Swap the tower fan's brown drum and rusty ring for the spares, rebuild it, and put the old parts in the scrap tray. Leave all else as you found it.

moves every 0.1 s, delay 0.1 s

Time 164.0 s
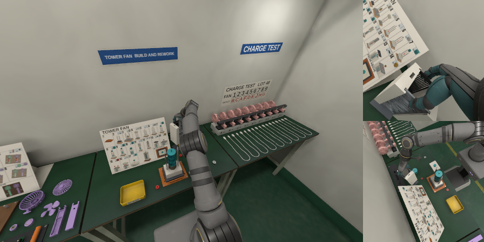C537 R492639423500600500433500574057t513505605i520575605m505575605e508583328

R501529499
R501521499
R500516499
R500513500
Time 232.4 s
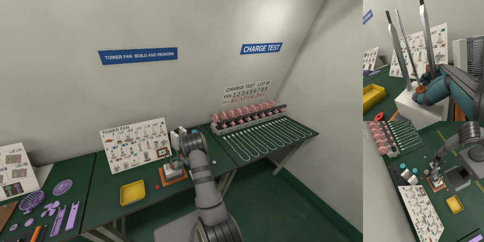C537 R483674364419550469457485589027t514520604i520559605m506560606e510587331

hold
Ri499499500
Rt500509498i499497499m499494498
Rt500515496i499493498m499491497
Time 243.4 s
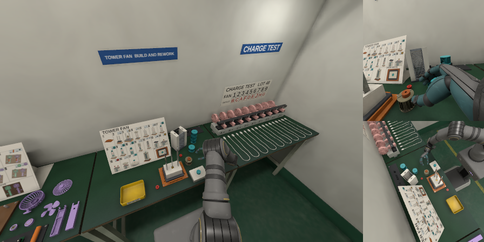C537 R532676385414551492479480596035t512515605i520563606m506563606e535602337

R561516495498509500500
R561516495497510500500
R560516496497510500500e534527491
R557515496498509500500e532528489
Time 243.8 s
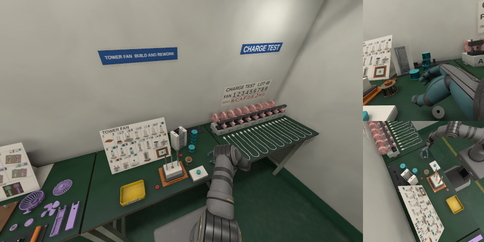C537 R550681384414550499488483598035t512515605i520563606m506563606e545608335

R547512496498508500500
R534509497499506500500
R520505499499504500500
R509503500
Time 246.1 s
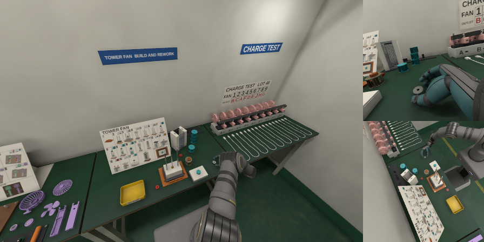C537 R558691383414550506498485599035t513515605i520563606m506563606e552617333

R496502500
Rt498500499
hold
Rt497499499
Rt497502500i500497500m500496500
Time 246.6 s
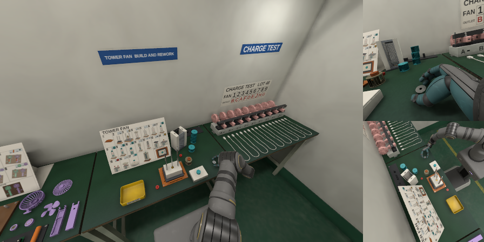C537 R557692384414550506498485599035t514516604i520563606m506563606e551617333

Rt498504501i500494500m500494500
hold
Rt498505500i500494500m500494499
Rt498506499
Rt499508498i500496499m499495498
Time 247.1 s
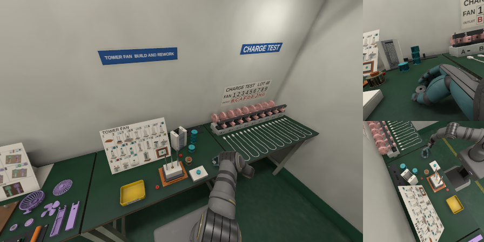C537 R557691384414550506498485599024t514520605i520556606m506558606e551617333

Rt500513497i499494498m499493498
Rt501516495i499493497m499491497
Rt501513496
R500501500t500508497i500497499m499490496
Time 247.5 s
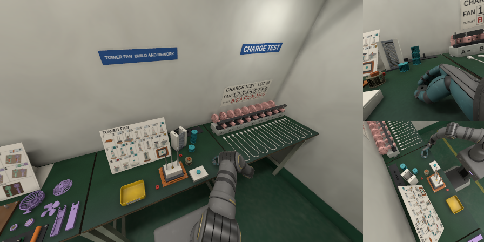C537 R557691384414550506498485599007t514532602i519549603m506555605e551617333

Rt498490503i501506502m500501501
Rt498487504i501507503m500503502
Rm500504502
R500499500m500505503
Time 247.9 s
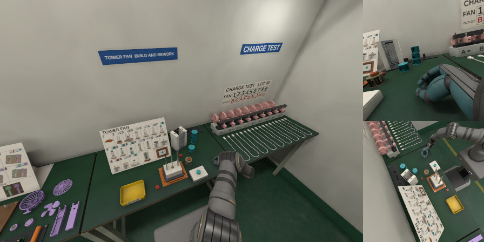C537 R557691384414550506498485599013t513527604i520553605m506552604e551617333

R499497500t500499500
R499493500m499504502
R500493500m499500500
Rm500499499
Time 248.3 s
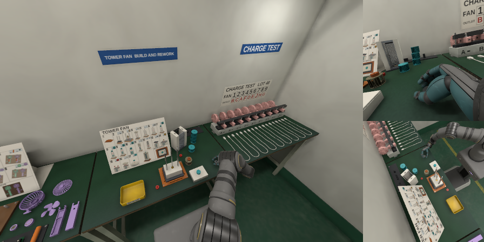C537 R557691383414550506498485599018t513524604i520554606m505556607e551616333

Rm500498499
hold
Rt500495501i500504500m500503500
Rt500491501i500509500m500508500
hold
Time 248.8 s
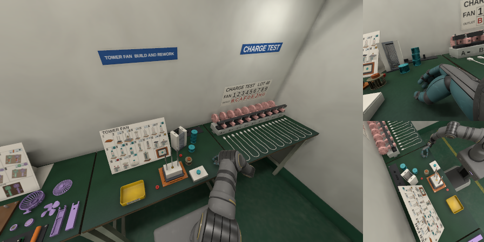C537 R557689384414550506498485599021t512522604i520556606m505557606e551615333

Rt500495500
hold
hold
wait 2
R501499500
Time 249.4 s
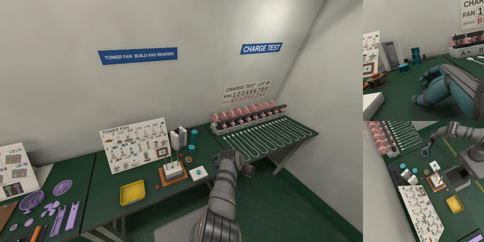C537 R557689384414550506498485599034t512516605i520563606m505563606e551615333

R504495501
R509493502
R517494502
R523497502
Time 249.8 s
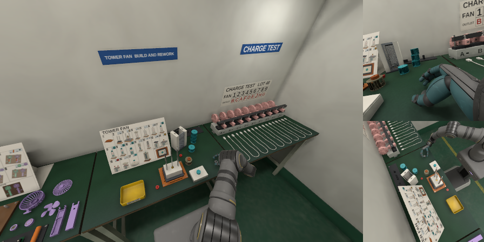C537 R559688384414550506498485599034t512516605i520563606m505563606e551615333

R524499501
R521500501
R514500501
hold
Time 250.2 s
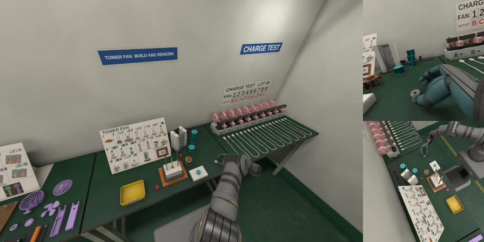C537 R567688384414550506498485599034t512516605i520563606m505563606e557619330

hold
hold
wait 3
R495503500
R490507500
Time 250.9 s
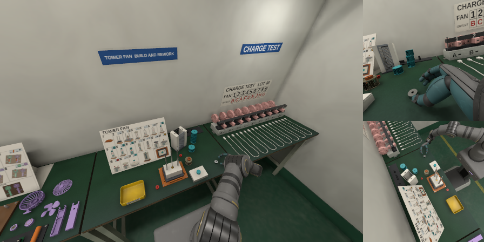C537 R568688384414550506498485599034t512516605i520563606m505563606e557619330

R487509500
R487508500
R488507501
R489505501
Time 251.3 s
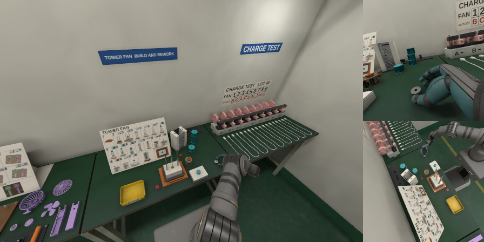C537 R564690384414550506498485599034t512516605i520563606m505563606e556620331

R493504501
hold
hold
Rt498499500
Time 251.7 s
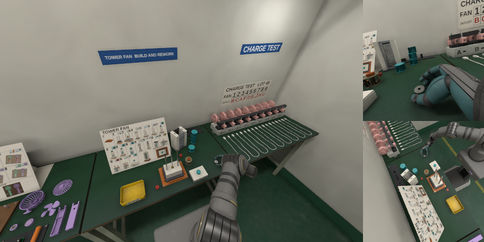C537 R562691385414550506498485599034t514516605i520563606m505563606e555620332

hold
Rt498503500i500496500m500497500
R499501500t498505500i500494500m500494500
R499500500i500494500
Rt498505500i500495500m500494500
Rt499503499m500497499
Rt500509498i500495499m500494498
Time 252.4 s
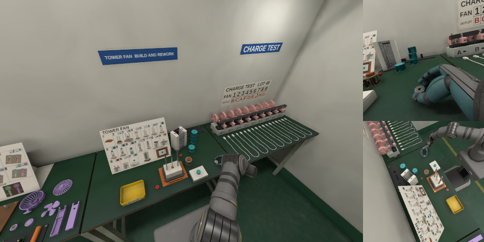C537 R562691385414550506498485599023t513521605i520556606m506558606e555619331

Rt501515496i499492498m499491497
R500499500t501515496i499492498m499491497
R500496500t500507498i500497499m499493498
R500492500i500499500
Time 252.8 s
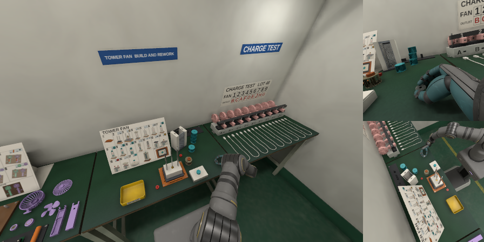C537 R562691385414550506498485599012t514528603i519548604m505557606e555619332

R500489500t498500500i500503501m500495499
R500490500t498499500i500504501m500496499
R500493501
hold
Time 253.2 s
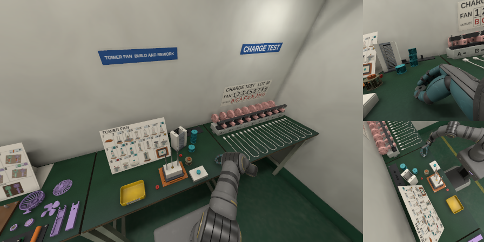C537 R562688385414550506498485599016t513524604i519551605m505556606e554616332

Rt500503500
R500499500
hold
Rt500502499
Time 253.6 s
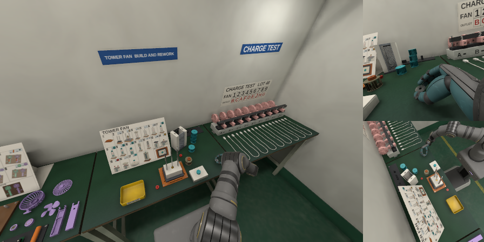C537 R562688385414550506498485599017t512524604i519552605m505556606e554616332

hold
Rm500498499
Rt500502500
Rt500504499i500499500m500497499
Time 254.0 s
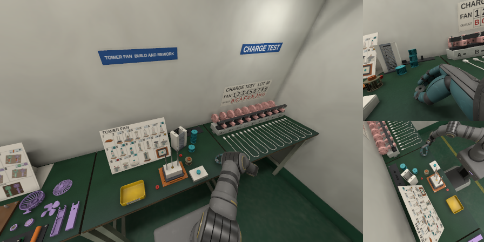C537 R562688385414550506498485599018t512524604i519552605m505556605e554616332

R498498500
R490490499500499500500e489490505
R480480497500497500500t500503500
R468468494500495500500
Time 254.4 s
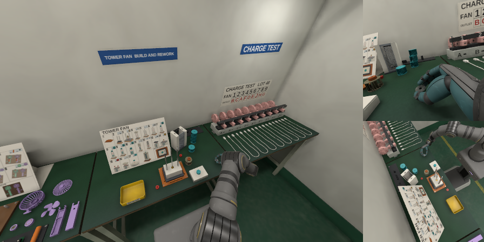C537 R561687384414550506498485599017t513524604i519551605m505556605e553615332

R459460492500493500500
R454455491500492500500
R452454491500491500500t500502499i500501500
R452453491500492500500m500498499e464454493
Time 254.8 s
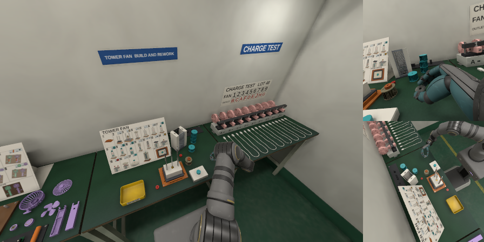C537 R546672382414550499490485598017t512524604i519551605m505556605e540597334

R452453491500492501500e463456489
R452452491500492501500t500501500m500498500
R453452491500492501500t500504499i500499500m500497499
R454451491500492500500t500506499m500496499
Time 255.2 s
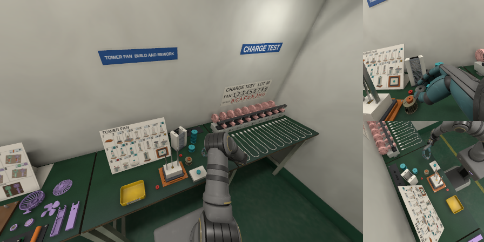C537 R530656378414550492481485597018t512523604i519552605m505556605e528581329

R455451491500492500500t500505499m500497499
R455450491499493500500t500503499
R455451492499493501500t500502500i500501500
R452456491500493501500m500498499
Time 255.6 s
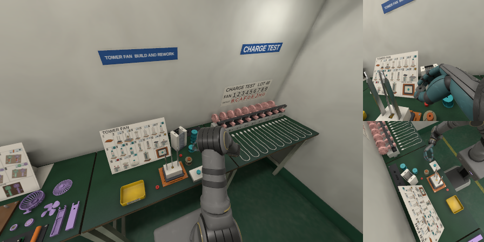C537 R514639375415551484473485595017t513524604i519551605m505556606e520567317

R448463490500492501500t500501500
R442474489500491500500
R441483489500490500500m500498500e487488478
R449491491500491500500e488494486
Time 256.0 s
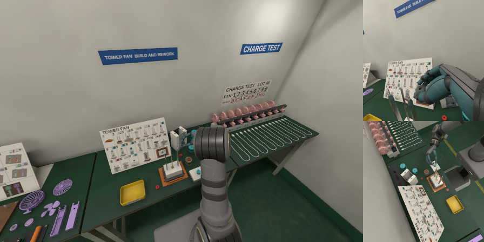C537 R498628372417550477466485593018t512523604i519552605m505556605e518560307

R462497493500493500500t500501500
R477499496
R489500498500498501500
Ri501501500
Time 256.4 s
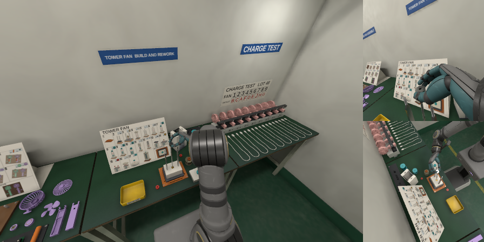C537 R483626368419551470457485589018t512523605i519552605m505556606e514559303

R499500500
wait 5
R501500501
hold
hold
hold
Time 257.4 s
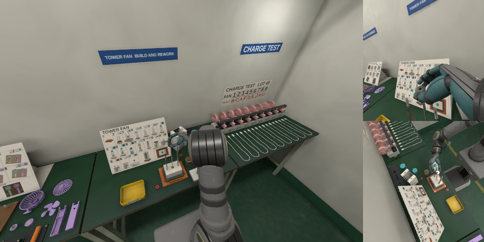C537 R482626368419550469457485589019t512523605i520553605m505555606e514559304

R503504500500500502500
R504507499500500504500
R505509499500500504500
R503508500500500503500
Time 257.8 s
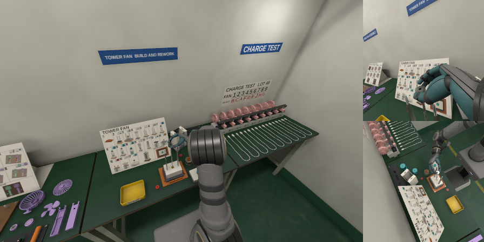C537 R483628368417547469457483589019t512523605i520553605m505555606e514560306

R502508500
R501508500
R500507500
R500505500
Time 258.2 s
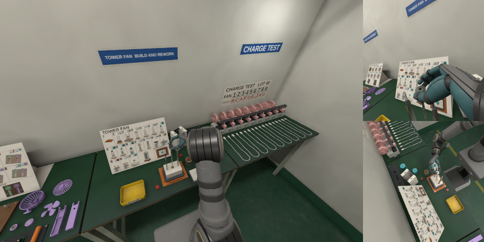C537 R484631368417546469458483589019t512523605i520553605m505555606e513562308

R500504501
hold
R500502501
hold
